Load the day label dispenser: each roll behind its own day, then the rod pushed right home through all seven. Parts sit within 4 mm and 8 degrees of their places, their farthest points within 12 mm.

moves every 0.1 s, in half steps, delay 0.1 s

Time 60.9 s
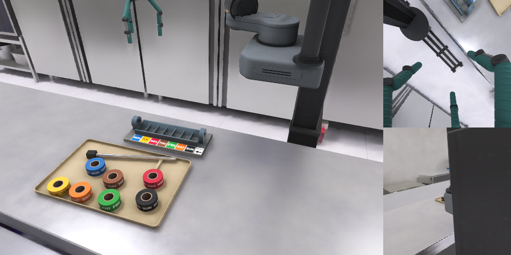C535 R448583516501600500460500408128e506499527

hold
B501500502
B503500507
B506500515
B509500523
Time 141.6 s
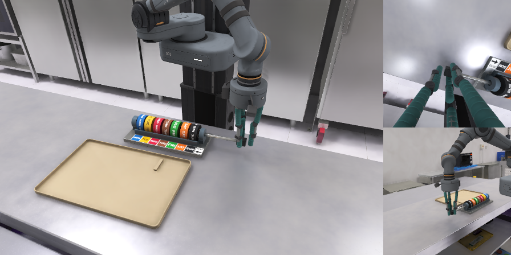C535 R534637427501600500423500436026e502524460

R465502515
R468502514
R468502513
R473502512
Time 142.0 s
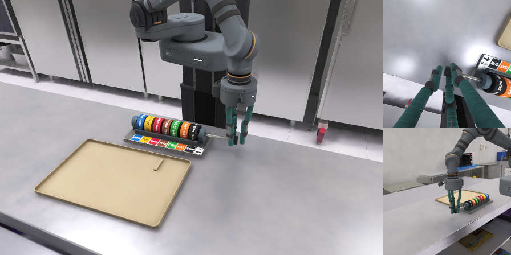C535 R528637429501600500423501436026e499523462

R480502511
R488502508
R491502505
R494502504503502499500
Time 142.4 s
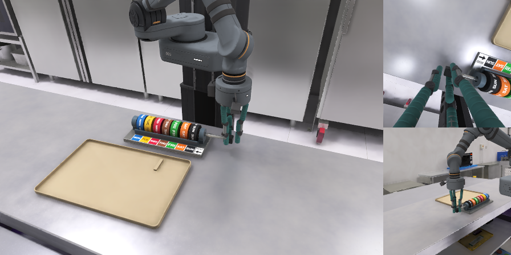C535 R526637430501600500423500436026e497522463

hold
R496502505500502500500
hold
hold
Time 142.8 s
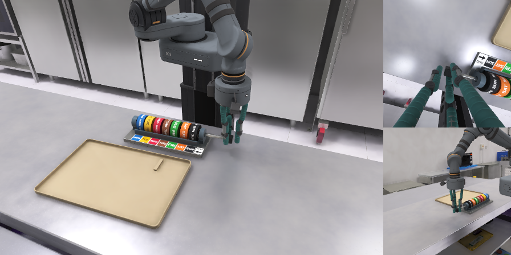C535 R525637430501600500423501436026e497521463

R494504504
R492504503
R487504505
R482504507
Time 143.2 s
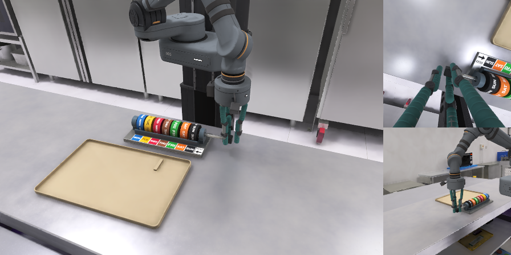C535 R525637430501600500423501436026e497521463

R479504508
R476504509
R476504509
R476504509
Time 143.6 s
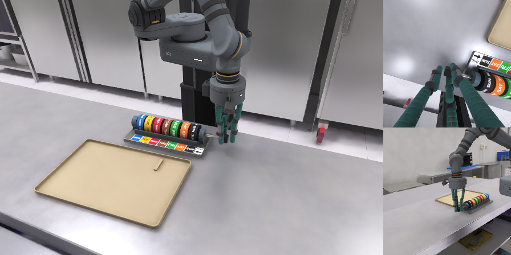C535 R521637431501600500423501436026e494520464

R476504509
R476506509
R476506509
R476506511
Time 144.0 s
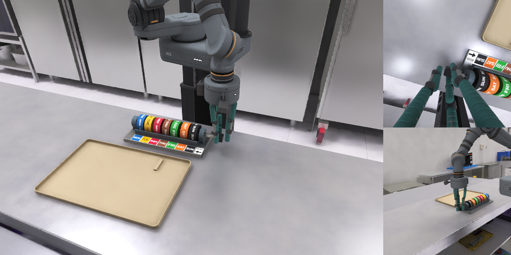C535 R517637433501600500423501436026e492519465

R476506511
R477506512
R477506512
R476506511
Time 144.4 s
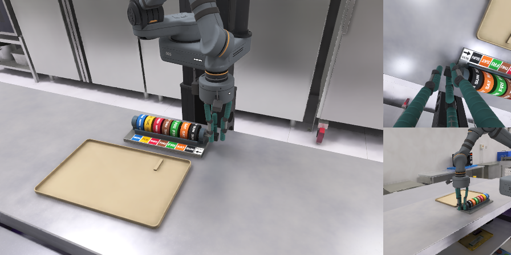C535 R513637434501600499423500436026e489518467

R476506511
R478506510
R483506510
hold
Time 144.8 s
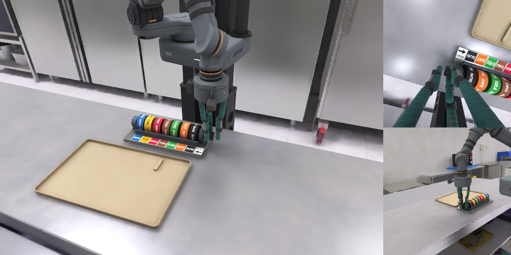C535 R511637435502600499423501437026e487518468

hold
R493506506
R498506506502500501510
R498506504502500501509
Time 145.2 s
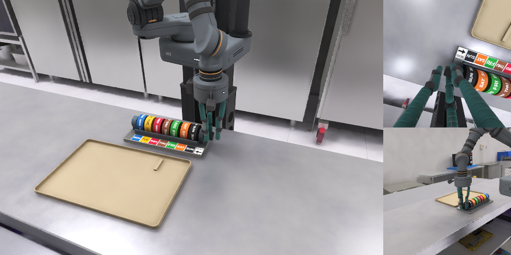C535 R511637435502600499423501437027e487518467

hold
R500502500
R500500500500500500540
R500496500500500500540
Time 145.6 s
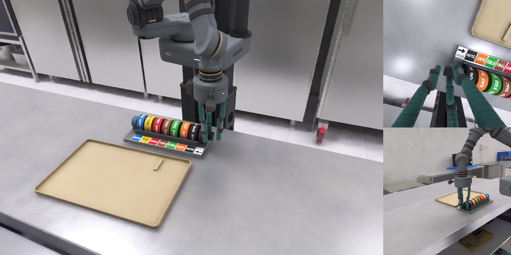C535 R510638435501600500423501437035e488518467

R501486498500500500540
R503464497500500500540
R508444497500500500540
R512434497500500500540
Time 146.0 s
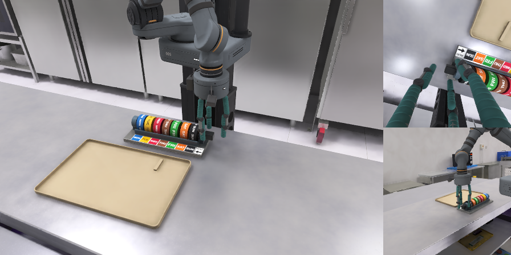C535 R511630435502600500423501437069e486514469

R513430495500500500540
R508432497500500500540
R503440499502500501540
R500460500502500501532
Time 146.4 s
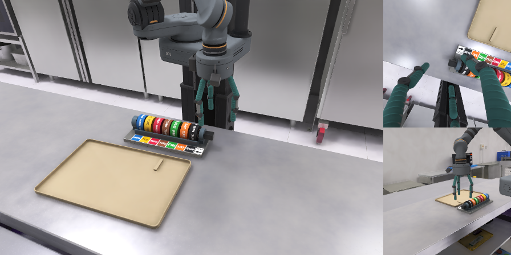C535 R513617434502600500423501437101e484508473

R501480498
R501494498
hold
hold
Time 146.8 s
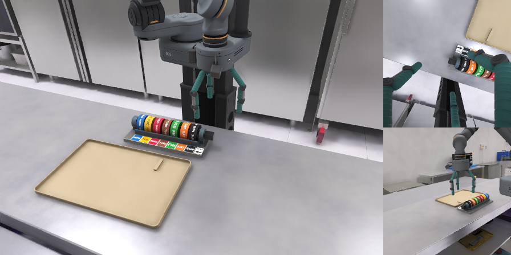C535 R513613434502600500423502437128e483505474

hold
hold
hold
hold
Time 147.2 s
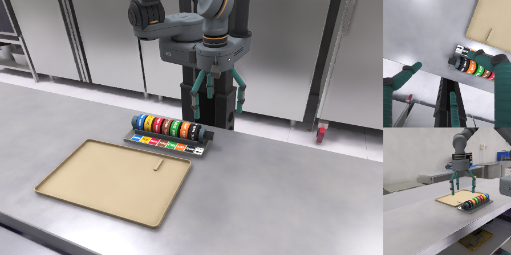C535 R513613434502600500423502437128e483505474

hold
hold
hold
hold
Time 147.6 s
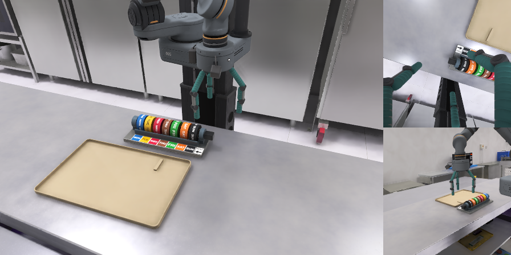C535 R513613434502600500423502437128e483505474

done
